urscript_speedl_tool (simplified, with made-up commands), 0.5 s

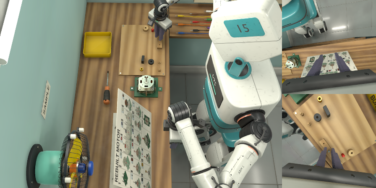R 92 1533 1159, 0 100 0, -70 0 72, 20. L 121 1295 473, 0 100 0, -2 0 -100, 51. Base. Camera 1578, 0 89 46, 100 1 0

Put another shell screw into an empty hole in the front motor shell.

right: speedl(in_tool([-0.001, 0.000, 0.009, 0.00, 0.00, 0.00]), a=5)
right: rq_move(255)
left: speedl(in_tool([0.000, 0.000, 0.000, 0.00, 0.00, 0.00]), a=5)
left: rq_move(154)
set_base([0.000, 0.000, 0.000])
